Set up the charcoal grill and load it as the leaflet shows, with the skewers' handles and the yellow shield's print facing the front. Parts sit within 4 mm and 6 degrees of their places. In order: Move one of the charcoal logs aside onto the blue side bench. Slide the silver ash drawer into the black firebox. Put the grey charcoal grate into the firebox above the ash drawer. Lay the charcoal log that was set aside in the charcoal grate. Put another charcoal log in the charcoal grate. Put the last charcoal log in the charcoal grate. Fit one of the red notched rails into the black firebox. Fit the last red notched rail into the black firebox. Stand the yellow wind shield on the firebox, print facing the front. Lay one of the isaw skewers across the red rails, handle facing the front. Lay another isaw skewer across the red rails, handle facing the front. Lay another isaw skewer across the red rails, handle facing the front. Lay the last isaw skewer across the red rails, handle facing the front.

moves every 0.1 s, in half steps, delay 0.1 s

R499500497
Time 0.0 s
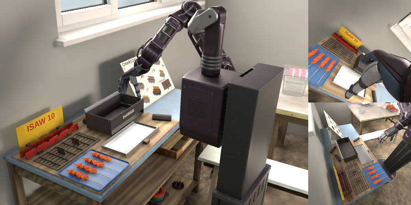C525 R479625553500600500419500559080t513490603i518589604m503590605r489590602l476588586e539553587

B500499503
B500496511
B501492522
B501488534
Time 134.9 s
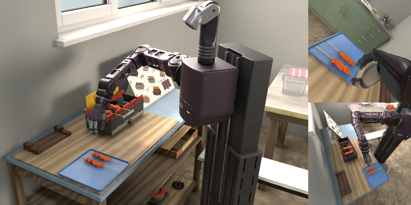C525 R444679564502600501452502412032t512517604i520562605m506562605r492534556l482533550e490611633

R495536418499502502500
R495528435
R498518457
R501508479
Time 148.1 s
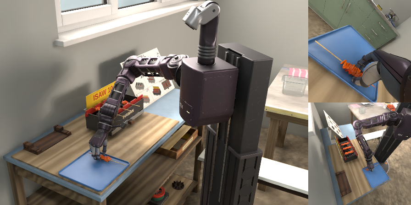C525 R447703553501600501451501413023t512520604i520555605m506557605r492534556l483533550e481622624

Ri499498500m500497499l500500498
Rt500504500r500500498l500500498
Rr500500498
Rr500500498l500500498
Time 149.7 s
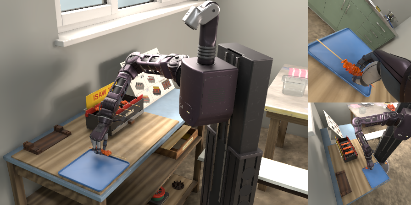C525 R448695558501600501451501413021t513523605i520556605m505556605r492535550l482534545e485617629

R520428594
R521430592
R518432593
R520440596503500499500
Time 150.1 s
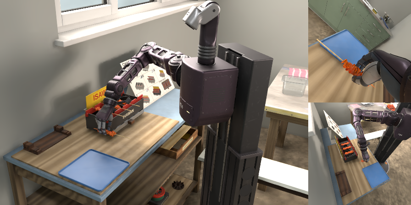C525 R452681577500600501451501413021t513523605i520556605m505556605r492535550l482534545e502608640

R520448600e589484525
R522462607e585492517
R523472612e576500512
R522486614
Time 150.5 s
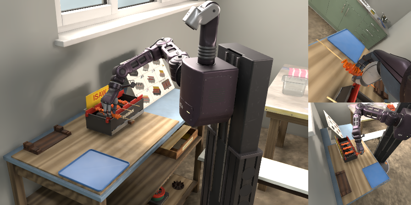C525 R456670597501600501451502413021t513523605i520556605m505556605r492535550l482534545e521604645

R520494613
R522500614
R521500615
R521500615
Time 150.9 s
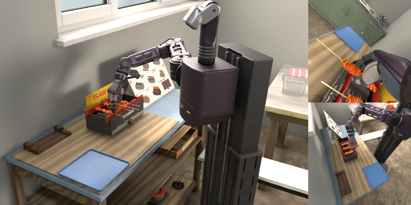C525 R461668620501600501451501413021t513523605i520556605m505556605r492535550l482534545e532604646

R519500615
R521502615
R522506614
R519514604
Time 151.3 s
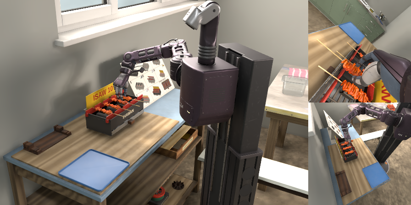C525 R465668644501600501451501413021t513523605i520556605m505556605r492535550l482534545e534606646

R515520590
R511520572
R508516549
R504508525
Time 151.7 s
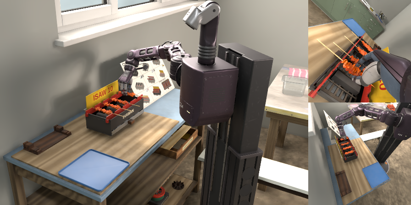C525 R469672663500600501451501413021t513523605i520556605m505556605r492535550l482534545e528609646

hold
hold
hold
hold
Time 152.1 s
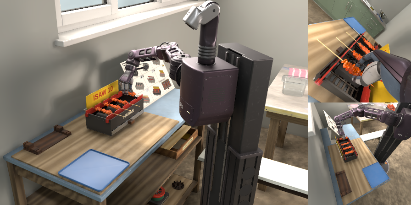C525 R470673666501600501451502413021t513523605i520556605m505556605r492535550l482534545e525609646

hold
R499500496
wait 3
R495512496
R491524497t501506498m500496498
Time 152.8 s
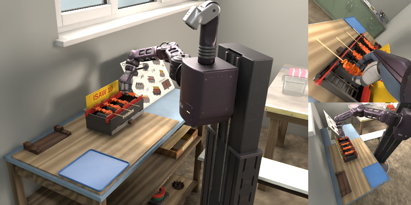C525 R469673666501600502451502413021t513523605i520556605m505556605r492535550l482534545e525609646

R491528497
R494524498t501504499i500498500m500497499
R499514497t500502500i500499500m500499500
Rt499499501i500501500m500502501
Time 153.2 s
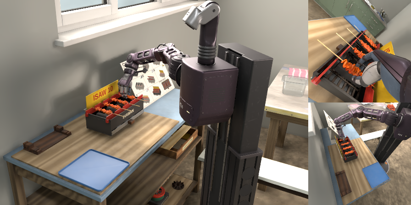C525 R468678666501600502451502413021t513523604i520556605m505556605r492535550l482534545e522611645

Rt499497500i500503500m500504500
Rt500496500i500505500m500505500
hold
Ri500502500r500500502l500500501
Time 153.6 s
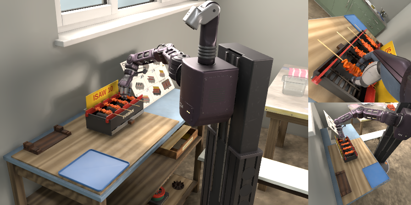C525 R468679666501600502451502413027t512520605i520559606m505560605r492535550l482534545e521611645

Rl500499502
Rl500499503
Rr500500502
Rl501499502
Rl500500501
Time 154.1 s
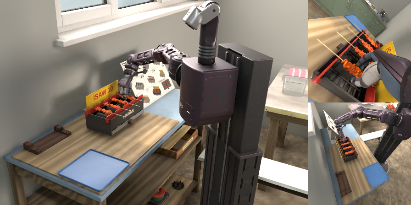C525 R468679666501600502451502413031t513518605i520561606m505561605r492535552l482533548e521611645

Rr499500502l500500501
hold
hold
Rr500499501
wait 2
R499476496
R501452492t500494500i500505500m500505500
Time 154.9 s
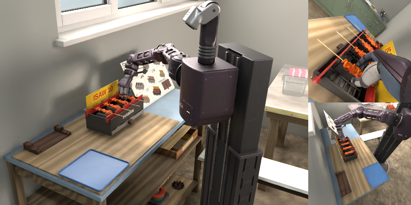C525 R468679666501600502451502413031t513518605i520561606m505561605r491534555l482533550e521611645

R501432473501502498500t500490500i500509500m500509500
R501426449503504499500e552464508
R498432425505506498500
R498446408508506496500
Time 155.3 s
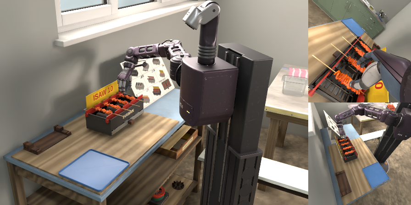C525 R468666660502600503450503414048t513509605i520569606m505570605r491534555l482533550e529607646

R496456401508506494500
R495460399506506496500
R495462405506506496500
R497466412506506496500
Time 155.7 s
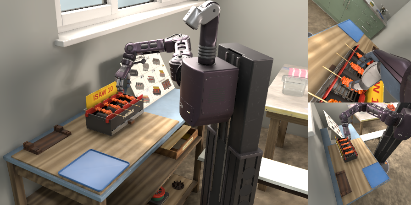C525 R467657641505600509446510416049t513508605i520570606m505570605r491534555l482533550e538600646

R497472429503506497500
R498478446501504498500
R498488470501502498500
hold
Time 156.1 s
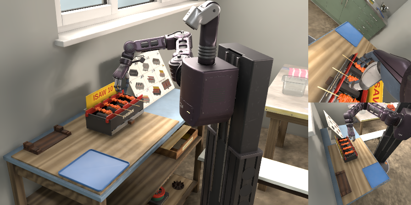C525 R467651629507599511444513419049t513508605i520570606m505570605r491534555l482533550e539596645

hold
hold
hold
hold
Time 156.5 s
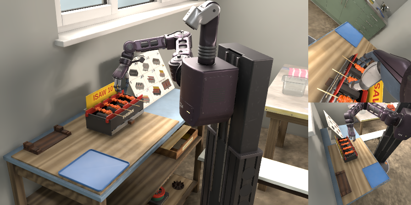C525 R467651628508599511444514419049t513508605i520570606m505570605r491534555l482533550e539595645

hold
hold
hold
hold
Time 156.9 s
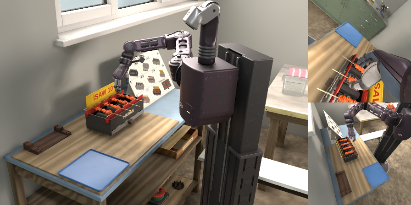C525 R467651628508599511444514419049t513508605i520570606m505570605r491534555l482533550e539595645

done
